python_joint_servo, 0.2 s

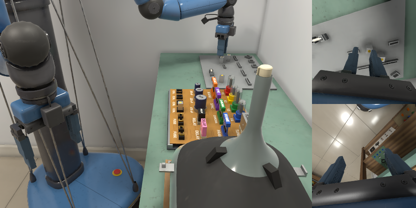R joints 17 -9 121 0 -113 -9, 357 -301 862, 0 0 -100, 14 99 0, 94. L joints 48 19 79 0 -99 -44, 397 567 818, 0 0 -100, -7 100 0, 29. Torso joints 698. Base. Camera 782 -547 1221, -48 72 -51, 84 55 -2
right.servo_j([0.303, -0.150, 2.113, 0.005, -1.964, -0.157])
right.gripper.move(0.094)
left.servo_j([0.838, 0.333, 1.385, 0.003, -1.720, -0.768])
left.gripper.move(0.029)
torso.move(0.698)
base.move(0.000, 0.000, 0.000)

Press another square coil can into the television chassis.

right.servo_j([0.304, -0.149, 2.112, 0.005, -1.964, -0.158])
left.servo_j([0.857, 0.358, 1.322, -0.002, -1.676, -0.794])
